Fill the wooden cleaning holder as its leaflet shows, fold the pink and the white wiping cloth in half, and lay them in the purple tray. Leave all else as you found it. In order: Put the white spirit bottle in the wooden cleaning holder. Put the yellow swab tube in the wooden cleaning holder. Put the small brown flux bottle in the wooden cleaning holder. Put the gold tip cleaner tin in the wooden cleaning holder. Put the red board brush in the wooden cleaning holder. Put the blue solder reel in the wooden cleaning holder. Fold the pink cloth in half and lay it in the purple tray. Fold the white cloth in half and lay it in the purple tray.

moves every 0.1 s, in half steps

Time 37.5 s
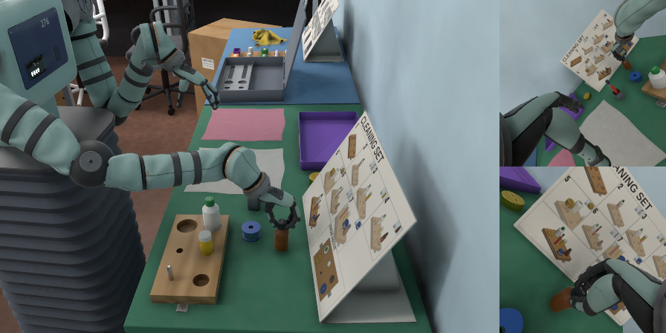C533 R515666454500600500600500492014t513526604i520553605m505553604e422607433 L463623527500600500401500516081t513510603i518411604m503410605e397635549

R474450485e478514453
R451440468
R429452454499498502500
R415470446
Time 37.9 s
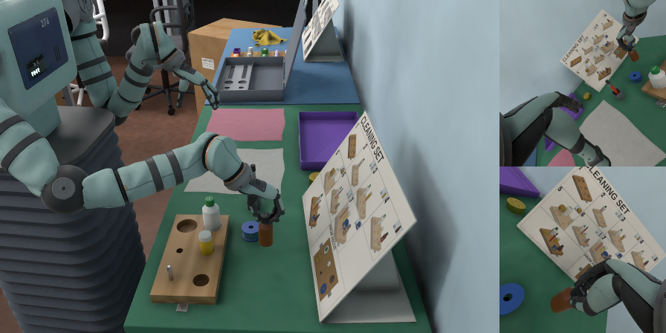C533 R503656446500600500600500493014t513526604i519553605m505553604e414613420 L463623527500600500401500516081t513510603i518411604m503410605e397635549

R412484444
R412492444
R410498443
R410500443
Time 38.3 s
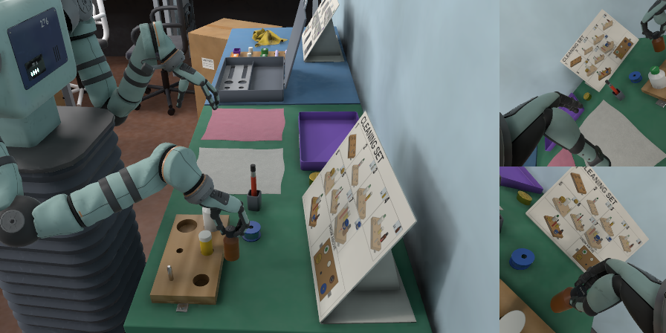C533 R484655434500600500600500493014t513526604i519553605m505553604e396619407 L463623527500600500401500516081t513510603i518411604m503410605e397635549

R414502445
R422504451
R447508468
R474512485
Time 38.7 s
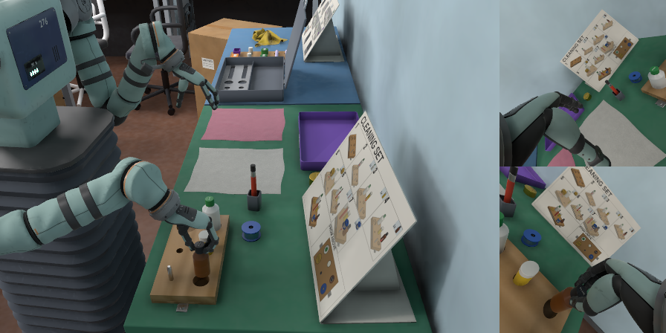C533 R470656425500600500600500493014t513526604i519553605m505553604e380620398 L463623526500600500401500516081t513510603i518411604m503410605e397635549

R491510496
R496506499
R496502499
hold
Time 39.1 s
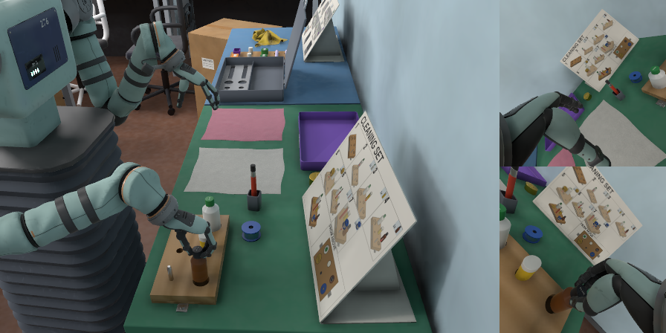C533 R469658424499600500600501493014t513526604i519553605m505553604e378620397 L463623527500600500401500516081t513510603i518411604m503410605e397635549

hold
hold
Rt500518494m500492497
hold
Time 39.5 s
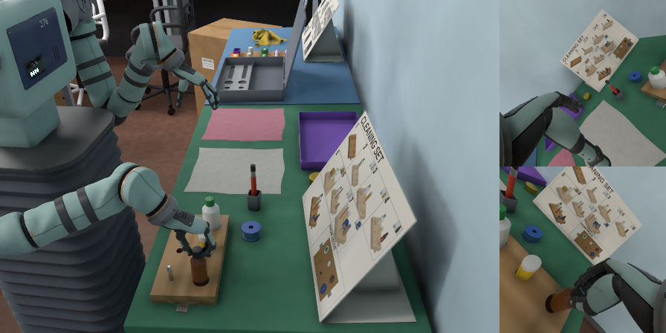C533 R469658424499600500600501493014t512526604i519553605m505553605e378620397 L463623526500600500401500516081t513510603i518411604m503410605e397635549

hold
R498498503
R496502502502500497500
R496504502504500495500
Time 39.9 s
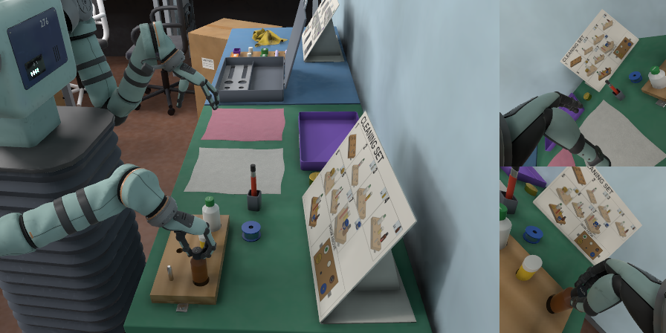C533 R469659425501600501600499493014t511526604i519553605m505554605e377620397 L463623526500600500401500516081t513510603i518411604m503410605e397635549

R496504502504500495500
R496506505
R498506503
R499506502
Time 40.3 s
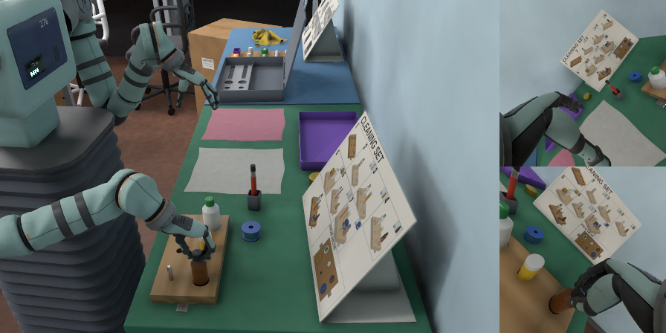C533 R469661425502600502600498493014t511526604i519553605m505554605e376621398 L463623526500600500401500516081t513510603i518411604m503410605e397635549

R499508502
R499508502
R499508502
R498508503
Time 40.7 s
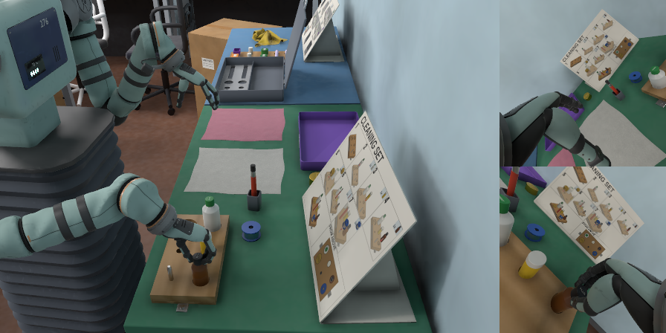C533 R469664425502600502600498493014t511526604i519553605m505554605e376622398 L463623526500600500401500516081t513510603i518411604m503410605e397635549

R498506503
R499506502
R499508502
R497506500
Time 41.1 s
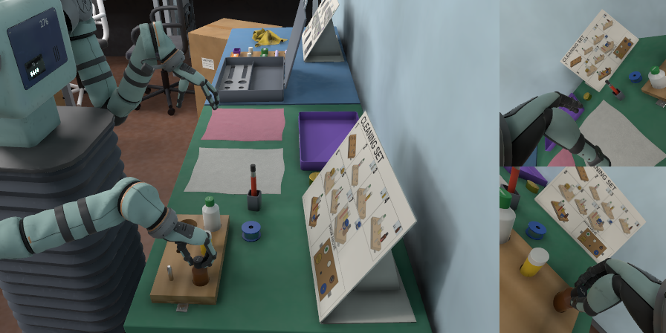C533 R469666425502600502600498493014t511526604i519553605m505554605e375622399 L463623526500600500401500516081t513510603i518411604m503410605e397635549

hold
hold
hold
R499496502t501509498i500495499m500495499
Rt500499500i500499500m500499500
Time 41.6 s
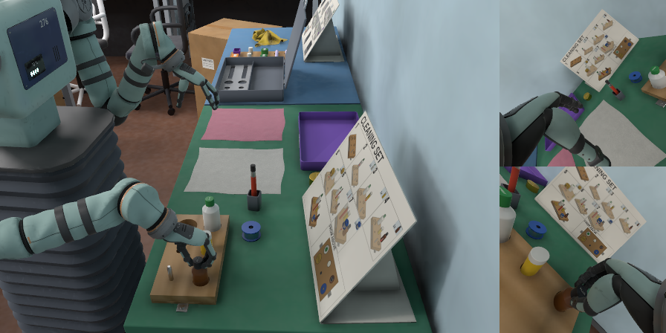C533 R469666425502600502600498493015t511526604i520553605m505554605e375622399 L463623526500600500401500516081t513510603i518411604m503410605e397635549

Ri500501500m500501500
R499494502t500499500i499502500m500502500
R499484502t500499500i500503500m500503500
R499468502t500498500i500503500m500503500
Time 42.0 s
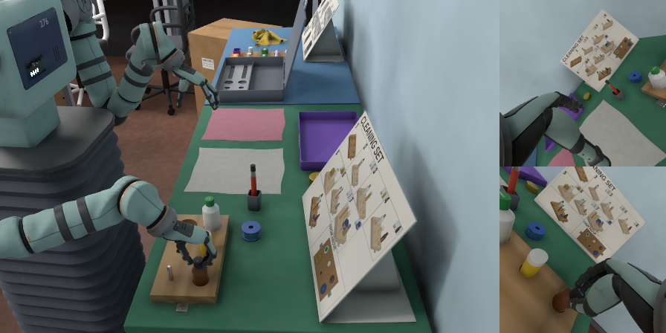C533 R469664425502600502600498493020t511524604i519555605m505556605e375622399 L463623526500600500401500516081t513510603i518411604m503410605e397635549

R500444503500498500500t501492500i500508500m500507500
R505422504500494500500i500507500e521476476
R516414505499490502500m501505500e538468473
R534418508499488502500
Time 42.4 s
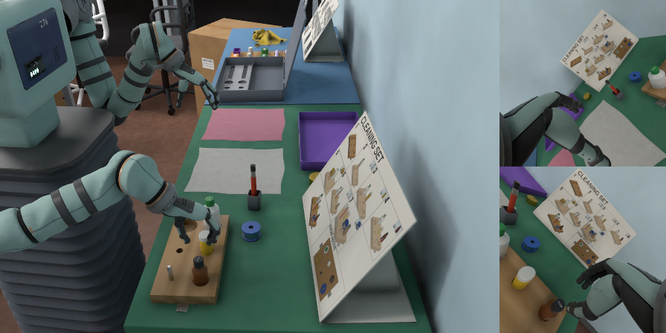C533 R472648425502600502600498499033t512516604i520562605m505563605e380617394 L463623526500600500401500516081t513510603i518411604m503410605e397635549

R558438513499488502500
R577462518496488502500
R582480521497488500500
R577490520500490500500
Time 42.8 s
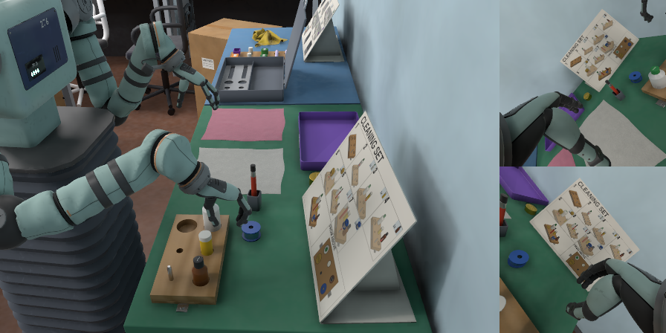C533 R488641429500600501600500508034t512516604i520563605m506563605e396611397 L463623526500600500401500516081t513510603i518411604m503410605e397635549

R556496515500492500500t501500500
R534496508
R515496504
hold
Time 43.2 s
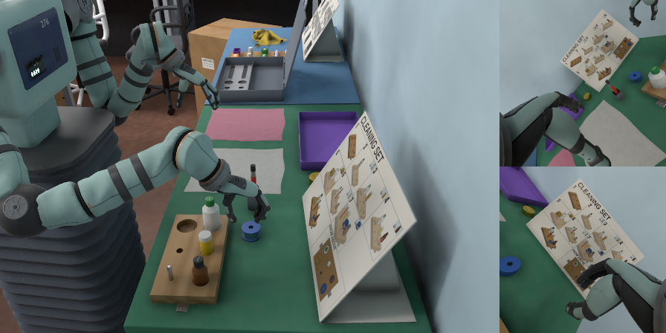C533 R495641430500600501599500510034t513516604i520563605m506563605e404609401 L463623527500600500401500516081t513510603i518411604m503410605e397635549

hold
hold
hold
B502506501
B504515502
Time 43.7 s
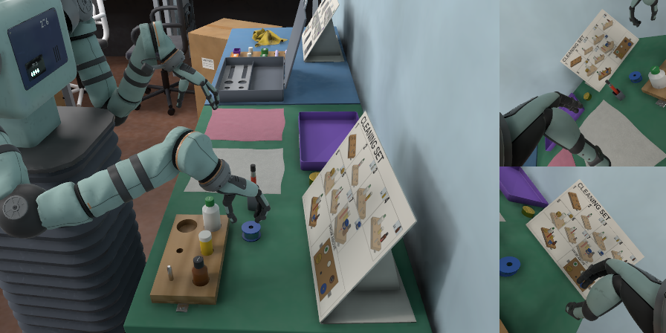C533 R495641430500600501599500510034t513516604i520563605m506563605e405609402 L463622527500600500401500516081t513510603i518411604m503410605e398635550

R501496508 B507526504
B510536506
B513545507
B515552508
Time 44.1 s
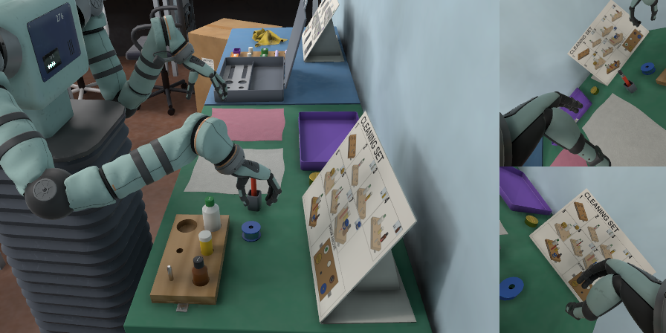C533 R503641447500600501599500512034t513516604i520563605m506563605e413609417 L469623543500600500401500514081t513510603i518411604m503410605e403635565

B516557509
B517561510
B518563510
B518563510
